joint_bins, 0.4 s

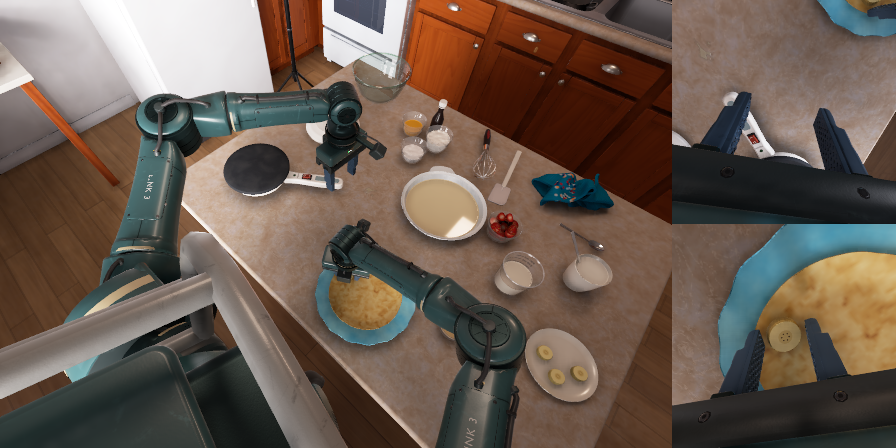R joints 87 -12 -111 75 87 -65 -119, 404 146 29, 11 6 -99, 48 -88 -1, 40. L joints 108 45 -109 85 103 -86 -57, 521 272 206, -1 0 -100, -100 6 1, 60. Torso joints 497. Base. Camera 135 -59 811, 39 35 -85, 67 -75 0

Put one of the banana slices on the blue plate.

130 129 130 130 129 126 128 93 128 128 128 128 128 128 128 140 128 128 128 128
